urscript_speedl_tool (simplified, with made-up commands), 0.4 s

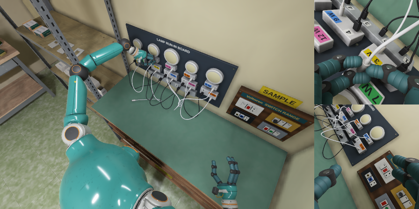R 240 765 179, 2 -7 100, 52 -85 -7, 79, tips 0 -48 146, 12 47 147, -12 48 147. L -87 742 829, 61 78 13, -79 60 15, 0, tips 0 8 129, 12 -13 131, -12 -1 128. Base. Camera 1024, -6 83 55, 100 7 0

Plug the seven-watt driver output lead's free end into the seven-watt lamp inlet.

right: speedl(in_tool([0.000, 0.000, 0.000, 0.00, 0.00, 0.00]), a=5)
right: rq_move(94)
right: set_thumb([0.000, 0.000, 0.000])
right: set_index([0.000, 0.000, 0.000])
right: set_middle([0.000, 0.000, 0.000])
left: speedl(in_tool([-0.011, -0.004, 0.005, 0.00, 0.00, 0.00]), a=5)
left: rq_move(254)
left: set_thumb([0.000, 0.000, 0.000])
left: set_index([0.000, 0.000, 0.000])
left: set_middle([0.000, 0.000, 0.000])
set_base([0.000, 0.000, 0.000])
